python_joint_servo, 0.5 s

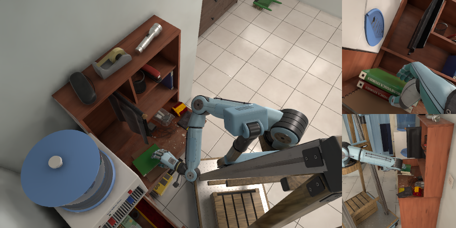R joints -49 110 53 107 -13 -109 -45, 236 541 68, 29 66 -70, 56 47 68, 54, tips 15 9 124, 21 79 125, 4 77 126, -12 78 122, -28 79 109. Torso joints 684. Camera -136 462 1357, 46 -2 -89, -8 -100 -2
arm.servo_j([-0.863, 1.913, 0.926, 1.869, -0.223, -1.900, -0.782])
arm.gripper.move(0.054)
arm.move_thumb(0.015, 0.009, 0.124)
arm.move_index(0.021, 0.079, 0.125)
arm.move_middle(0.004, 0.077, 0.126)
arm.move_ring(-0.012, 0.078, 0.122)
arm.move_little(-0.028, 0.079, 0.109)
torso.move(0.684)

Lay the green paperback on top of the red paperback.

arm.servo_j([-0.910, 1.923, 0.906, 1.886, -0.203, -1.956, -0.752])
arm.gripper.move(0.046)
arm.move_thumb(0.015, 0.016, 0.124)
arm.move_index(0.021, 0.077, 0.125)
arm.move_ring(-0.012, 0.078, 0.121)
